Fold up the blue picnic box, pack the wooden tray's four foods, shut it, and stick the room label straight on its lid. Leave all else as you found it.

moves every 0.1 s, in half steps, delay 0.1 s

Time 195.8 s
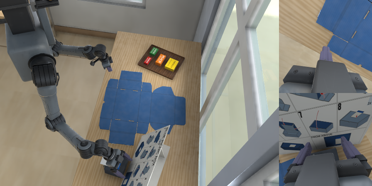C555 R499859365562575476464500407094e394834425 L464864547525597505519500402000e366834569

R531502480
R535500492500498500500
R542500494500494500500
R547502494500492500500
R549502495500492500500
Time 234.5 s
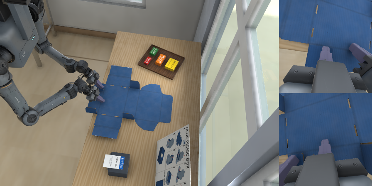C555 R453879492558581499484510402000e356828430 L450875520555582482482491402000e347836579

R488414485490490501540 L506426523511528507540
R477442489484482503540 L509446514512532509540
R469472492480474505540 L515466501511534507540
R466488493480470505540 L522482490513534506540
R466494493480468503536 L526494484513534506540
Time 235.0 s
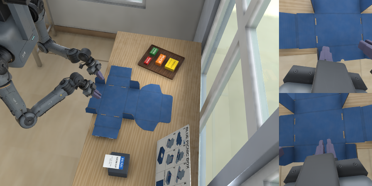C555 R448863489557582497498498400019e354827426 L452859524546586477458498409000e351836577

R468494494480468503500 L530498483513532506540
R466494495480468505500 L531500479513532506540
R467496497480470505500 L529500481513532506540
R467496497480470505500 L528500484513532506527
R471498497480468505500 L528504482515532505500
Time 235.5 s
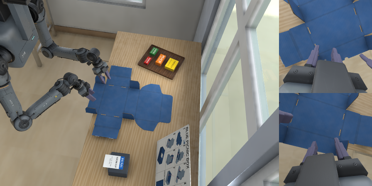C555 R439861487555584498528480406055e349827422 L460859519533591476432505427047e362834565

R473500497480468505538 L526508484515532507534
R478506497480470505500 L523512486513534508500
R483508500480470505500 L521514488511532507500
R490514501480470505500 L518520490513532506500
R493518505480470503500 L514526493513532506500
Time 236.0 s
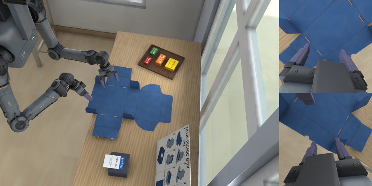C555 R432861487551586498555465424066e345827421 L467861515519596480412508452094e374830558

R498522505480470503500 L513530495513532506500
R503524503480470505500 L511532496513532506500
R505526507480470505500 L511532496513532506500
R505528509480468503500 L510532499513534506500
R508530506480468503500 L512532498513534506500
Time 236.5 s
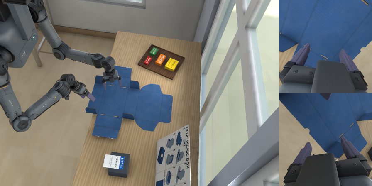C555 R432868488549587496576455454093e351825420 L470870513507599489401505486094e385826556

R508530506480470505500 L511534496513532506500
R507530508480470505500 L511534496513532506500
R507528508480472505500 L510530499512530504500
R505516502488482502500 L508516497507518502500
hold
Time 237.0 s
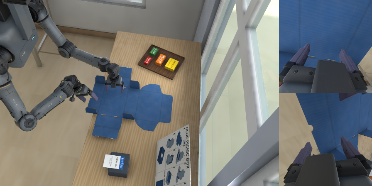C555 R434876490548588493586452485093e359823420 L473879513500600500401500516094e394821556

L497502499
L498502501500500500500
R503504501 L501504502
R513524500 L503518501
R521546499 L503536501
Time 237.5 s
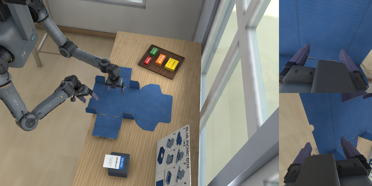C555 R434876490548588493586452486093e359823420 L473879513500600500401500517094e394821556

R524552496 L503536501
R524546496 L503526501
R524528496 L500518500
R524506496
R518480496501498502500
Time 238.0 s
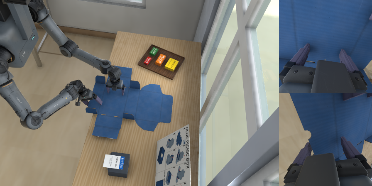C555 R441888489548588493586452486093e367820421 L474884513500600500401500517094e396820556

R510460499499498504493
R513448500501500510500
R521446499503502516473
R526454495504502522500e483544620
R527466493504502528463e502530650
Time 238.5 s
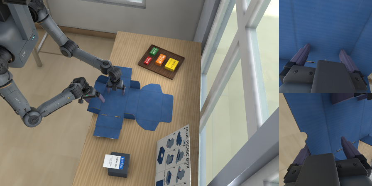C555 R445877488539592495591461486079e360829438 L475884512500600500401500516093e397820556

R527482493505502532500
R520496495505502532500
R508500499503500520500 L491518505500500500500
Re497500516
Re483508493
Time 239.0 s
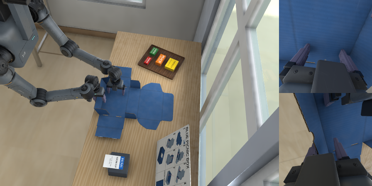C555 R451874488517599499597483485051e364829463 L475884512500600500401500516093e396820556

Re482508491
Re485506493
R497504499499502504484
R496514499502502518500
R494528502504500524500e520490531
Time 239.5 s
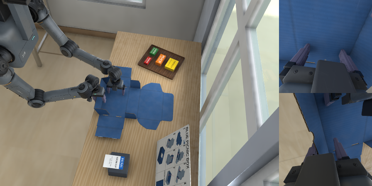C555 R450874487515599498598485485051e361830463 L475884512500600500401500516093e396820556

R495544504504500518500e515494505
R494548500501500510460
R496534499499500504465
R496518501
R490516501
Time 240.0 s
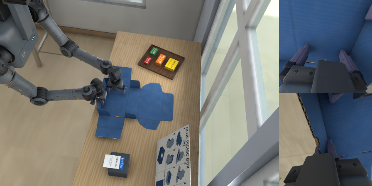C555 R450882487502600500599498485012e365829465 L475884512500600500401500516093e396820556

R485518501
R484522502
R484524502 L493506505
L495480504
L515460505499500496500
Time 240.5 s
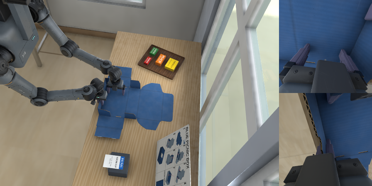C555 R451883487504600500599496486008e365829464 L475884512500600500401500516094e396820556

L556464503497500486500
L589480505497498480500
L599488505496500478500
L596490508496500478500
L586492521497500480500
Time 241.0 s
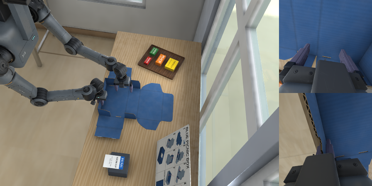C555 R451883487504600500599496486008e364829464 L492877513513599498402513516094e405814557

L568496536497500486500
L540500554497500492500
L515500554
L499504532
hold
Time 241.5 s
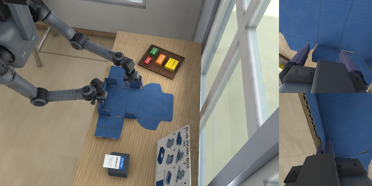C555 R451883487504600500599496486008e364829464 L508875524523597496404524515094e413808562

hold
L496502501
R485524501 L493502505
R490524501500502506500 L486504507501496502500
R494522500502500506500 L475502509501494504500
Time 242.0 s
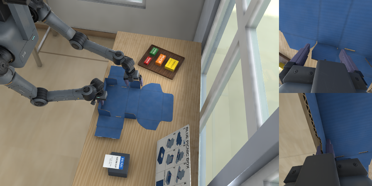C555 R451883488503600500599497486008e365829464 L508876525523597496404524514094e412809562

R500518500501498504500 L468488507502496506500
R502518499 L464476506501498508500
L460476506501500508500
L456476507501500510500
L450478507502500512500
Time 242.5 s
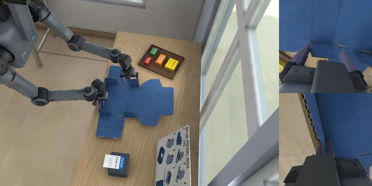C555 R451884487502600500599498489008e366828464 L501869526520598497403520513094e408813563

L443482507503500514496
L439488509503500516500
L443500507504500518500
L462510505
hold
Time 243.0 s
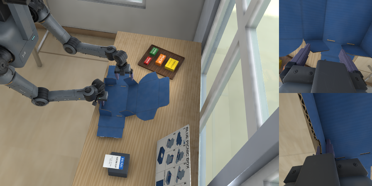C555 R451884487502600500599498489008e367828464 L490862528512599499402512513092e401819562

hold
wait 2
L475516500499496509500
L462514501499492509500
L456512503501494510500
L459514504502496512500
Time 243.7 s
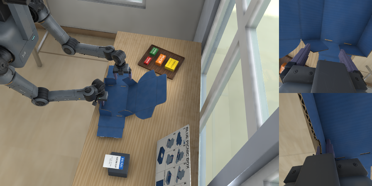C555 R451884487502600500599498489008e367828464 L486862528512599498401512509091e396822561

L462514505500498513500
L462514505501498515500
L462516505501500515500
L465514504500500513500
L477512502
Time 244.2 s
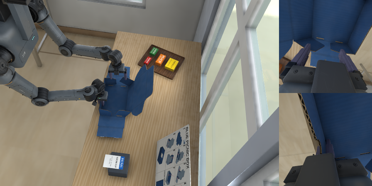C555 R451884487502600500599498489008e367828464 L478862528506600499401506508090e392824560

L489510500
R498510501
hold
L494508500502500506482
L492510503501500508500
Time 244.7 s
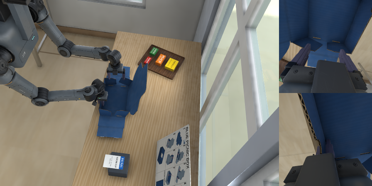C555 R451884487502600500599498489008e367828464 L476863529504600499400504508090e391824560

L489512504500500511474
L486512503500500513500
L485512501501500510491
L487512500501500508500
L488514502500500506500
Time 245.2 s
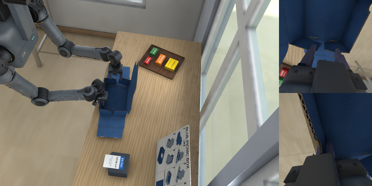C555 R451884487502600500599498489008e367828464 L474864529497600500400497508061e392824558

L492512501
L494512500501500504493
L496512499
L496510501
L496512501499500503500
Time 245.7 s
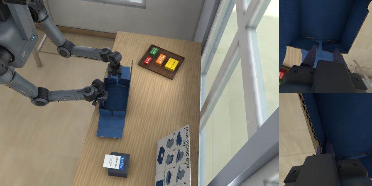C555 R451884487502600500599498489008e367828464 L472866529495600501400495508053e391824558

hold
L498512501
hold
L500512500
hold
hold
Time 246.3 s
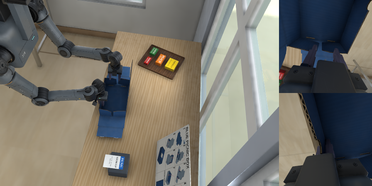C555 R451884487502600500599498489008e367828464 L472866529494600500401494508052e392823558

L498512501499500504497
L498514501501500508500
L498514501501502508500
L498514501499502509500
hold
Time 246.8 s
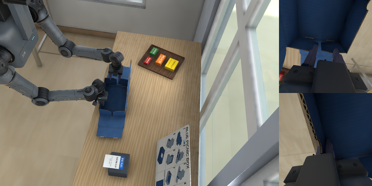C555 R452884487501600500599499489008e367828464 L472866530489599501401489509049e393822557

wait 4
R496508501500504500527
R498504501
R500502500
R503494501499502498500
R502466499499500492500
R500436500498498484500
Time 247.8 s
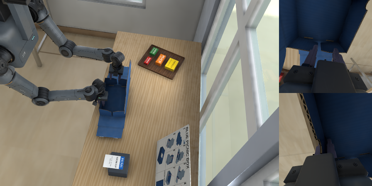C555 R452884487502600500599498489021e367828464 L473866530488599501401488509049e394822557

R496424499499498479500
R497422497498500477475
R501430485499508479500
R504444469501518485500
R507468455506526492500
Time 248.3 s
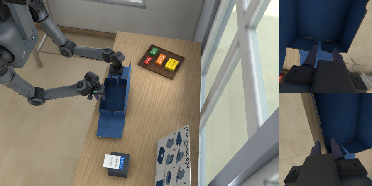C555 R452864486521598499597479488035e360831465 L473866530488599501401488509049e394822557

R509488448507532495500
R510498445508534497500
R508498444510534499500
R508498444510534499500
R508500444508534499500
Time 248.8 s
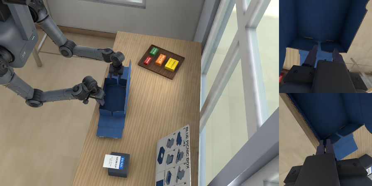C555 R455859471525597499587477456009e358831463 L473866530488599501401488509049e394822557

R510500444508534499500
R510498444508534499500
R510500444508534497500
R510504444508534497500
R510508444508534499500
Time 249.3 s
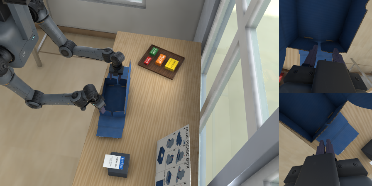C555 R458859457526597499570480431009e359831460 L473866530488599501401488509049e394822557

R512512445508534499500
R514516444508534499500
R514520442509534497500
R516524443509534497500
R516528443508534499500
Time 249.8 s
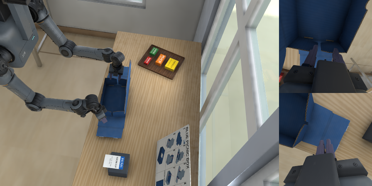C555 R461863442527596499544487411009e361831456 L473866530488599501401488509049e394822557

R518530443508534499500
R518532443508534497500
R516532443508534497500
R515530442508534499500
R518530443510534499500
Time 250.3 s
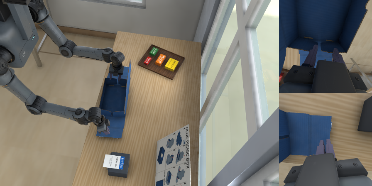C555 R467872425528596498509495401009e366828448 L473866530488599501401488509049e394822557

R516528448508532497500
R510518467504520499500
hold
hold
hold
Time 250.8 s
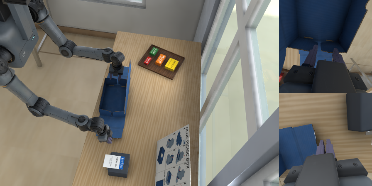C555 R470877416528596497490500400009e369827445 L473866530488599501401488509049e394822557

hold
hold
R497500499
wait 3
R499524509500500500491
R500546519
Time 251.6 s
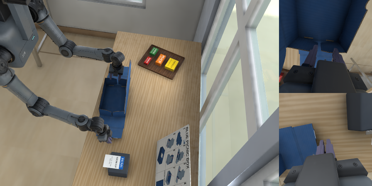C555 R470877416528596497490500400009e369827445 L473866530488599501401488509049e394822557

R500536525
R503508527
R502480523502500499500
R501462521504500501509
R502454523506500500500
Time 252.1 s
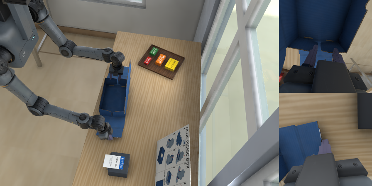C555 R470880422528596498490501400000e368827447 L473866530488599501401488509049e394822557

R503452527506498500532
R503450533508498499500
R502446542512500498540
R503442552515502495540
R503440556516504492540
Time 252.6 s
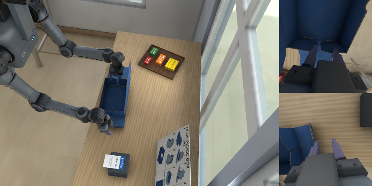C555 R471864432530595507491511401055e370827456 L473866529488599501401488509049e394822557

R499446558516514490531
R496458554512522487500
R496476536507516491500
hold
R499500503502500499508
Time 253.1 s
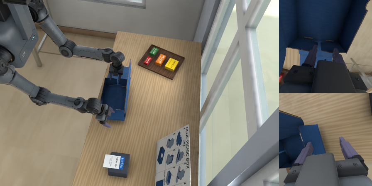C555 R471855442539592512480521404085e367828465 L473866530488599501401488509049e394821557

R495500517503508497500
R492498537508522493500
R489502553511530490500
R487508560511532490500e449520499
R488514562512528492500
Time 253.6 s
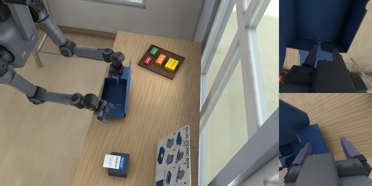C555 R469855451546588510466528410093e361830468 L473866530488599501401488509049e394822557

R492520560513524493500
R494526555509518497500
R498530547506510498489
R501536534501502502500
R506540523495496504483
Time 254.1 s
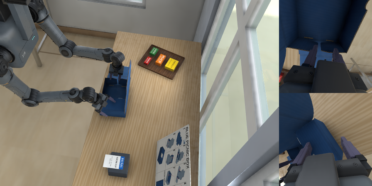C555 R468861466552585509452537420094e351833465 L473866530488599501401488509049e394822557

R509536514487486507500
R510530505480478509478
R511526500477476512500
R510522499479474512495
R510518499481474511500
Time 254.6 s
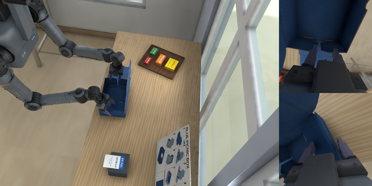C555 R471869469544590503464521409067e357832458 L473866530488599501401488509049e394822557

R510518499481474511494
R510522499481472511500
R509524497482470510487
R507530495486478503500
R501534491491490493493
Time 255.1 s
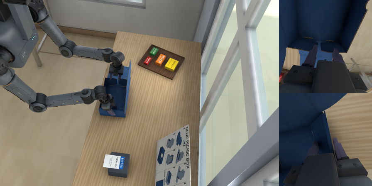C555 R475875468535594498488503401048e365829454 L473866530488599501401488509049e394822557

R497526491493496492500
R497512491492500496494
R499500492491500499500
R499498490490500501464
R499498490490500501500
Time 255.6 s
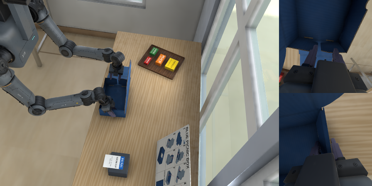C555 R475878467539592492491495401032e365829448 L473866530488599501401488509049e394822557

R497502486490502501500
R495506485485502501500
R495506487484502502500
R495502493486500503500
hold
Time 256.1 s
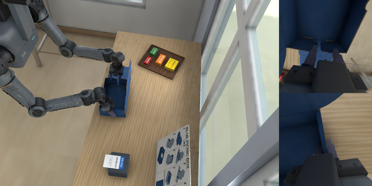C555 R474878464539591488491490401016e366828445 L473866530488599501401488509049e394822557

hold
R499516496492502501505
R499526498
R499528498
R499534498492502503505
